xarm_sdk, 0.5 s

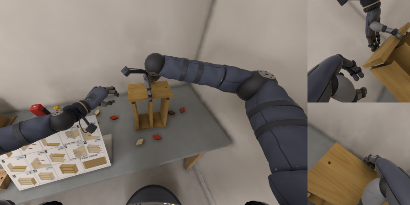R 565 28 291, -3 1 -100, 99 16 -3, 96, tips 14 -11 121, 21 119 115, 4 119 117, -12 119 114, -28 112 97. L 518 196 287, 63 -29 -72, -58 43 -68, 21, tips 15 -29 124, 23 -65 125, 7 -65 125, -10 -40 66, -22 -39 60. Base. Head 0 47. Camera 130 0 671, 68 0 -73, 0 -100 0
right.set_servo_cartesian([565.2, 28.0, 290.6, -178.1, -0.7, 99.4])
right.set_gripper_position(850)
right.move_thumb(14.3, -11.5, 121.0)
right.move_index(21.1, 118.5, 115.1)
right.move_middle(4.1, 118.5, 117.0)
right.move_ring(-12.4, 118.9, 113.8)
right.move_little(-28.2, 112.3, 96.6)
left.set_servo_cartesian([517.6, 196.3, 286.9, -136.5, 6.0, -121.0])
left.set_gripper_position(185)
left.move_thumb(14.9, -29.1, 124.2)
left.move_index(23.3, -64.9, 125.0)
left.move_middle(6.5, -65.0, 124.8)
left.move_ring(-10.1, -40.4, 65.6)
left.move_little(-21.5, -39.1, 59.9)
base.move(0.0, 0.0, 0.0)
head.move(0.0, 47.0)

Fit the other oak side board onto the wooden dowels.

right.set_servo_cartesian([565.0, 28.9, 286.1, -178.2, -0.7, 99.4])
right.move_thumb(13.3, 5.4, 124.0)
right.move_index(20.2, 110.8, 118.1)
right.move_middle(4.1, 112.3, 118.6)
right.move_ring(-12.1, 116.7, 114.7)
right.move_little(-28.2, 112.3, 96.7)
left.set_servo_cartesian([517.3, 196.3, 287.0, -136.5, 6.0, -120.9])
left.set_gripper_position(183)
left.move_thumb(14.8, -29.6, 123.6)
left.move_index(23.6, -64.8, 124.6)
left.move_middle(6.5, -65.1, 124.9)
left.move_ring(-10.1, -40.4, 65.4)
left.move_little(-21.3, -39.1, 60.1)
